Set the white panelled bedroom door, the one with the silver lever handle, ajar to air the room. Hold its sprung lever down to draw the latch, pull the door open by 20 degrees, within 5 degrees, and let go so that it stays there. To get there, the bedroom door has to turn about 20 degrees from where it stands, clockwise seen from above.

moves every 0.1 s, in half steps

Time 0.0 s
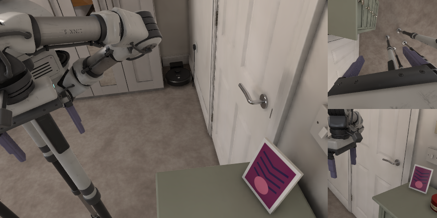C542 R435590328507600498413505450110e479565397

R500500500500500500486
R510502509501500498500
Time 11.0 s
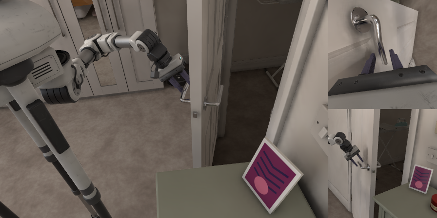C542 R507639434555582485419557514040e409618499

R448424513
R448422513
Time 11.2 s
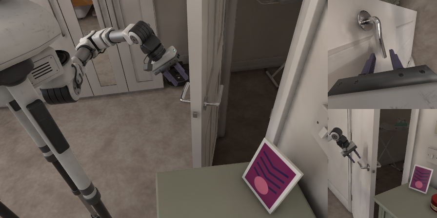C542 R502632436556582485419557514040e405614499

R457436512
R470456508
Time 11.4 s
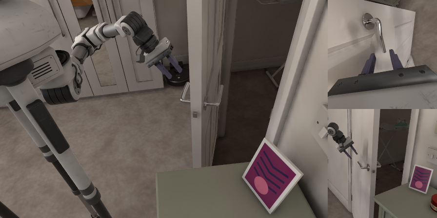C542 R498626437556582485419557514040e401611499

R486478504500500500500
hold
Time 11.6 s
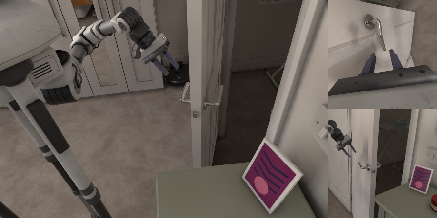C542 R495622437556582485419557514040e400609499

hold
hold
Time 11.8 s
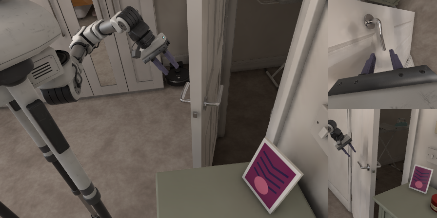C542 R495622437556582485419557514040e400609499

hold
hold
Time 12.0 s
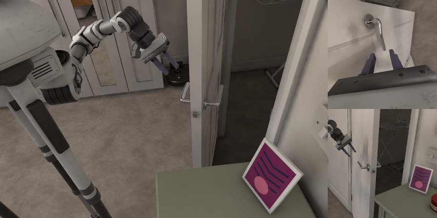C542 R495622437556582485419557514040e400609499

hold
hold
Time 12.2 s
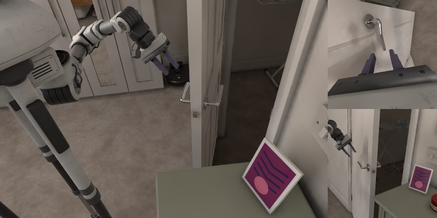C542 R495622437556582485419557514040e400609499

hold
hold
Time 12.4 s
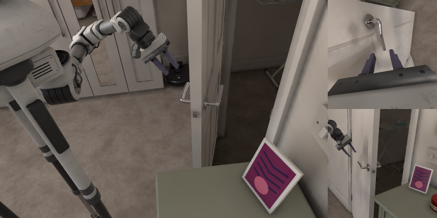C542 R495622437556582485419557514040e400609499

done
